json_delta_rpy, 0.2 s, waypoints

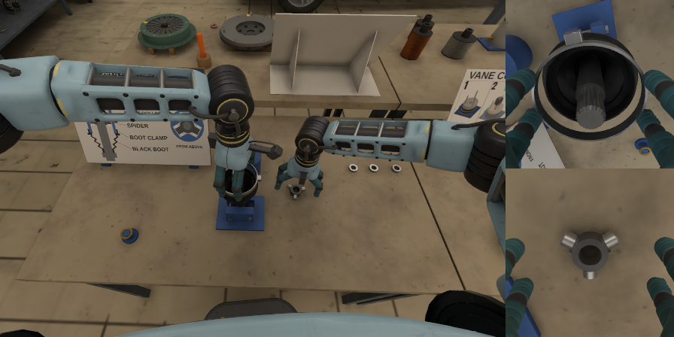R 463 -168 49, 0 0 -100, -28 -96 0, 100, tips 19 -58 131, 19 58 131, -19 58 131, -19 -58 131. L 408 7 212, 0 0 -100, -94 35 0, 82, tips 19 49 131, 19 -49 131, -19 -49 132, -19 48 132. Base. Head -4 56. Camera 125 -6 661, 55 -4 -83, -8 -100 0

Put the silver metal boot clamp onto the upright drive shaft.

{"right": {"position": {"x": 0.0, "y": -0.2, "z": -0.1}, "middle": {"middle_x": 0.0, "middle_y": 0.0, "middle_z": -0.1}, "ring": {"ring_x": 0.0, "ring_y": -0.6, "ring_z": -0.7}}, "left": {"position": {"x": 0.3, "y": 1.4, "z": -0.5}, "grip": 0.60, "thumb": {"thumb_x": -0.1, "thumb_y": -4.5, "thumb_z": 0.3}, "index": {"index_x": 0.0, "index_y": 8.8, "index_z": 0.8}, "middle": {"middle_x": 0.0, "middle_y": 7.3, "middle_z": 0.7}, "ring": {"ring_x": 0.0, "ring_y": -7.5, "ring_z": 0.7}}, "base": {"forward": 0.1, "left": -0.1, "turn_left": 0.0}}
